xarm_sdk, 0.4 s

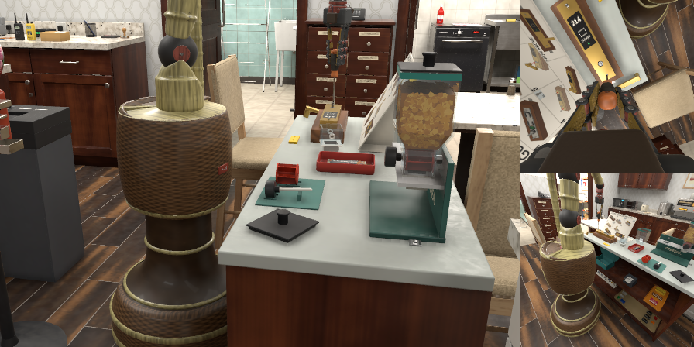R 416 436 1002, 0 1 -100, -99 17 0, 31. Base. Camera 1109 -1416 1241, -45 83 -33, 88 48 0
arm.set_servo_cartesian([416.2, 436.2, 1001.9, 180.0, 0.4, -99.5])
arm.set_gripper_position(198)
base.move(0.0, 0.0, 0.0)

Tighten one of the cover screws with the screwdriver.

arm.set_servo_cartesian([415.8, 435.7, 999.5, 179.9, 0.4, -106.0])
arm.set_gripper_position(0)
